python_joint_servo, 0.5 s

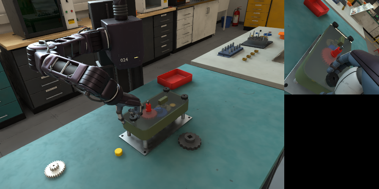R joints 100 43 -103 79 134 -74 -77, 505 -137 114, 0 0 -100, -26 97 0, 38, tips 12 15 104, 20 65 105, 5 68 106, -8 34 55, -18 33 50. Torso joints 603. Camera 1030 -274 518, -81 29 -51, 37 93 -6
arm.servo_j([1.743, 0.752, -1.796, 1.379, 2.344, -1.297, -1.340])
arm.gripper.move(0.038)
arm.move_thumb(0.012, 0.015, 0.104)
arm.move_index(0.020, 0.065, 0.105)
arm.move_middle(0.005, 0.068, 0.106)
arm.move_ring(-0.008, 0.034, 0.055)
arm.move_little(-0.018, 0.033, 0.050)
torso.move(0.603)

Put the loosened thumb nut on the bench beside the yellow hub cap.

arm.servo_j([1.739, 0.720, -1.787, 1.374, 2.340, -1.288, -1.316])
arm.gripper.move(0.025)
arm.move_thumb(0.013, 0.019, 0.104)
arm.move_index(0.020, 0.056, 0.105)
arm.move_middle(0.005, 0.058, 0.105)
